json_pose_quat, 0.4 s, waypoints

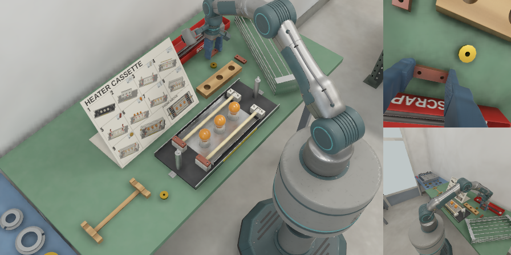R 705 -141 22, 0 11 -99, -1 99 11, 55. Base. Camera -171 858 1347, 41 -41 -82, -72 -69 -2
{"arm": {"position": [0.705, -0.141, 0.022], "rotation": [0.002, -0.004, 0.998, 0.057], "gripper": 0.055}, "base": [0.000, 0.000, 0.000]}

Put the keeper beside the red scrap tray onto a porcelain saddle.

{"arm": {"position": [0.664, -0.121, 0.075], "rotation": [0.007, 0.147, 0.988, 0.046], "gripper": 0.045}}
